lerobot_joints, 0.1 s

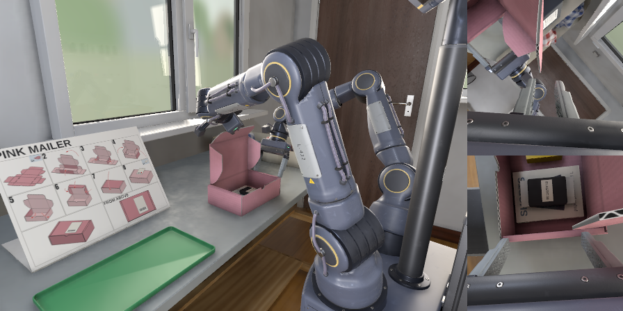R joints 4 31 10 86 1 64 -89, 505 -134 79, -2 44 -90, 100 5 0, 100. L joints -17 16 -10 93 58 51 38, 522 28 290, 37 -86 -34, 71 3 70, 26. Torso joints 362. Base. Camera -133 734 447, 66 -70 -28, -72 -69 1
{"right_j1.pos": 4.0, "right_j2.pos": 31.1, "right_j3.pos": 9.6, "right_j4.pos": 86.5, "right_j5.pos": 1.3, "right_j6.pos": 63.7, "right_j7.pos": -88.7, "right_grip.pos": 91, "left_j1.pos": -17.2, "left_j2.pos": 15.5, "left_j3.pos": -9.8, "left_j4.pos": 93.4, "left_j5.pos": 58.5, "left_j6.pos": 51.4, "left_j7.pos": 37.6, "left_grip.pos": 24, "t1.pos": 362.3, "forward.pos": 0.0, "left.pos": 0.0, "turn_left.pos": 0.0}

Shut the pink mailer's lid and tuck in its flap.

{"right_j1.pos": 3.6, "right_j2.pos": 31.9, "right_j3.pos": 9.2, "right_j4.pos": 87.5, "right_j5.pos": 0.3, "right_j6.pos": 61.9, "right_j7.pos": -88.5, "right_grip.pos": 91, "left_j1.pos": -29.5, "left_j2.pos": 19.5, "left_j3.pos": -14.6, "left_j4.pos": 81.0, "left_j5.pos": 37.5, "left_j6.pos": 48.9, "left_j7.pos": 67.9, "left_grip.pos": 55, "t1.pos": 361.3, "forward.pos": 0.0, "left.pos": 0.0, "turn_left.pos": 0.0}
